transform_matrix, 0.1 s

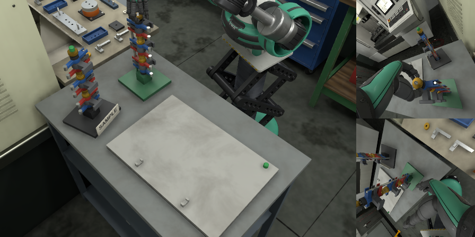R 404 -236 247, -2 99 -17, 40 -15 -90, 96, tips 15 -12 123, 21 106 124, 4 106 125, -13 107 122, -28 104 102. L 501 -93 339, 0 1 -100, -78 -63 0, 29, tips 15 -24 125, 24 -68 125, 6 -68 126, -10 -40 66, -21 -39 60. Base. Camera 918 925 1079, -31 -55 -77, -86 50 -1
right matrix: 0.915 0.403 -0.019 0.404 0.085 -0.146 0.986 -0.236 0.395 -0.903 -0.168 0.247; gripper: 0.096; thumb: 0.015 -0.012 0.123; index: 0.021 0.106 0.124; middle: 0.004 0.106 0.125; ring: -0.013 0.107 0.122; little: -0.028 0.104 0.102
left matrix: 0.625 -0.780 -0.005 0.501 -0.780 -0.625 0.012 -0.093 -0.013 -0.004 -1.000 0.339; gripper: 0.029; thumb: 0.015 -0.024 0.125; index: 0.024 -0.068 0.125; middle: 0.006 -0.068 0.126; ring: -0.010 -0.040 0.066; little: -0.021 -0.039 0.060
base: 0.000 0.000 0.000

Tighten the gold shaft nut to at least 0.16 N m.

right matrix: 0.915 0.403 -0.019 0.404 0.085 -0.146 0.986 -0.236 0.395 -0.903 -0.167 0.247
left gripper: 0.014; thumb: 0.016 -0.032 0.123; index: 0.024 -0.065 0.125; middle: 0.006 -0.064 0.125; little: -0.021 -0.039 0.059
